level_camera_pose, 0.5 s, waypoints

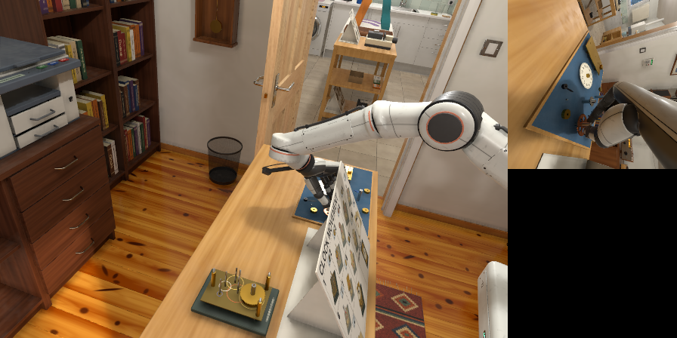R 327 679 878, 51 79 -33, 55 0 84, 0, tips 21 53 176, 23 80 179, 9 62 97, -14 57 87, -30 57 78. Base. Camera 1537, 6 54 84, 99 -10 0
R582670470551579467555500584000t500500500i500500500m500500500r500500500l500500500 B500500500

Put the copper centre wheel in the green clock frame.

R582664469t501510497i502489497m500500493r500501495l500502495
